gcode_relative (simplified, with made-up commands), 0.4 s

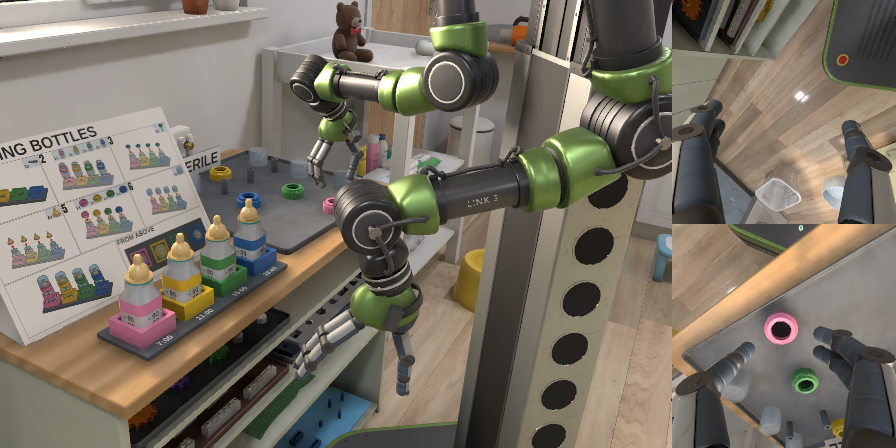R 172 -434 89, 0 1 -100, 91 41 1, 64, tips 0 -41 145, 12 40 146, -12 40 146. L 257 219 48, 30 0 -95, -95 0 -30, 126, tips 0 75 145, 12 -74 147, -12 -74 147. Base. Camera 429 911 592, -18 -89 -41, -98 17 5

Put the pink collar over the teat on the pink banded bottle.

T1 G91 G1 X-0.9 Y-0.2 Z-12.5 A0.0 B0.0 C-0.2 S64.4
